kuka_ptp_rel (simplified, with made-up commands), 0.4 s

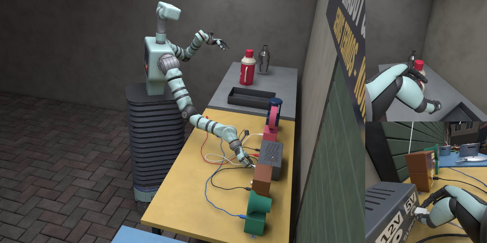R joints 16 36 53 58 -5 -46 111, 350 -825 42, 66 -40 -64, -53 -85 -2, 4, tips 13 28 104, 17 50 106, 6 38 52. L joints 48 38 -18 131 60 -121 154, 517 146 351, 60 -60 -53, -71 -71 -1, 32, tips 13 -9 104, 12 -70 105, 5 -37 62. Torso joints 284. Base. Camera -269 -2040 1033, 18 85 -49, 98 -21 1

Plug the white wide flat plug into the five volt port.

R: PTP_REL {A1 0.55, A2 0.35, A3 -0.15, A4 -1.10, A5 -0.62, A6 0.53, A7 0.22}
R: GRIP(0.0)
R: SET_thumb({thumb_x 3.6, thumb_y 15.0, thumb_z -10.1})
R: SET_index({index_x 3.8, index_y -14.3, index_z -12.2})
R: SET_middle({middle_x 0.0, middle_y 0.0, middle_z 1.0})
L: GRIP(31.7)
